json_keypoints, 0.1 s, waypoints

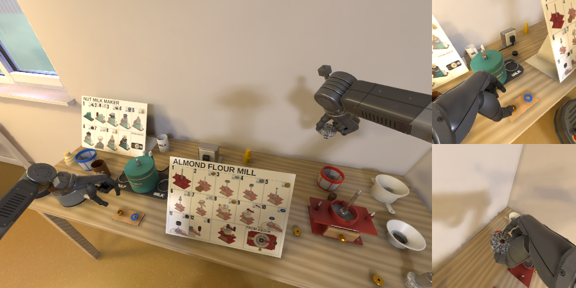R 670 -231 347, 41 12 -91, 27 -96 -1, 32, tips 15 15 124, 15 80 125, 6 45 62, -10 43 56, -22 42 51. L 369 504 107, -11 -42 -90, -97 25 0, 22, tips 15 -21 124, 15 -72 126, 7 -43 74, -10 -40 66, -22 -40 59. Base. Camera 80 23 691, 75 19 -63, 24 -97 0
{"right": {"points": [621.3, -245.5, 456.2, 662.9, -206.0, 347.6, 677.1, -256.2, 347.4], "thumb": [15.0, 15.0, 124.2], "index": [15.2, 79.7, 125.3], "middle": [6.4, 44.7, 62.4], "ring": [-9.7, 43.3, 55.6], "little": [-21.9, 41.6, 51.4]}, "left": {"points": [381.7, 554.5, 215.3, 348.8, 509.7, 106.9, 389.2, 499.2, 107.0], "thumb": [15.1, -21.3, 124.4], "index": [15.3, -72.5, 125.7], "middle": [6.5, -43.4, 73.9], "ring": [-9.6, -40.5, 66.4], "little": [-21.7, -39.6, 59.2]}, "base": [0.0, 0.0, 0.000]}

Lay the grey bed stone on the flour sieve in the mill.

{"right": {"points": [621.1, -245.7, 456.1, 665.2, -213.6, 347.5, 675.4, -249.7, 347.5], "thumb": [16.9, 41.2, 118.2], "index": [17.9, 52.8, 119.3], "ring": [-9.8, 43.5, 55.3], "little": [-21.3, 40.8, 51.6]}, "left": {"points": [376.1, 561.9, 185.5, 343.5, 517.8, 76.8, 383.4, 507.6, 76.7], "thumb": [15.2, -21.1, 124.4], "index": [15.3, -72.4, 125.6], "middle": [6.5, -43.5, 74.1], "ring": [-9.7, -40.5, 65.5], "little": [-21.6, -39.7, 58.8]}, "base": [-0.1, -0.5, 0.000]}
